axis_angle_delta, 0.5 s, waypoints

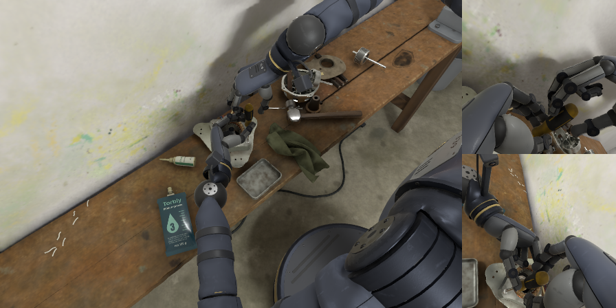R 487 58 192, 0 -1 -100, 61 79 -1, 33, tips 15 22 125, 23 70 125, 6 71 125, -10 41 66, -21 39 60. L 493 67 149, -3 -100 -8, -100 3 0, 14, tips 15 -31 125, 24 -60 125, 6 -60 125, -10 -42 56, -22 -42 51. Base. Camera 137 405 783, 41 -33 -85, -66 -75 -3

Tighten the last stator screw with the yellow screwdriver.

right position: 0.4 0.1 0.1; rotation: 0.01 0.00 1.00 40.8; gripper: 3.4; thumb: -0.1 -0.1 0.0; middle: 0.0 0.1 0.0; ring: 0.0 0.0 0.0; little: 0.1 0.0 -0.1
left position: 0.0 0.0 -0.1; rotation: 0.57 0.67 -0.47 0.1; gripper: 0.0; thumb: 0.0 -1.2 -0.3; index: -0.1 0.5 -0.1; middle: 0.0 0.7 -0.3; ring: 0.0 0.1 0.1; little: 0.1 0.1 0.1
base: 0.0 0.0 0.1
